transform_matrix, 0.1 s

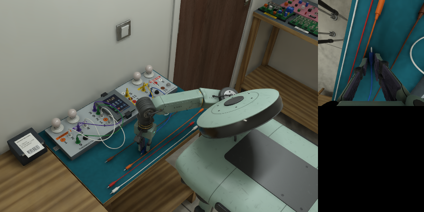R 535 -10 884, 0 0 -100, 94 33 0, 18. Base. Camera -166 676 2112, 48 -52 -70, -70 -71 5
matrix: -0.335 0.942 -0.002 0.535 0.942 0.335 -0.001 -0.010 -0.001 -0.002 -1.000 0.884; gripper: 0.018
base: 0.000 0.000 0.000

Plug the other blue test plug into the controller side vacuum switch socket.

matrix: -0.334 0.942 -0.002 0.535 0.942 0.334 -0.001 -0.010 -0.001 -0.002 -1.000 0.881; gripper: 0.010
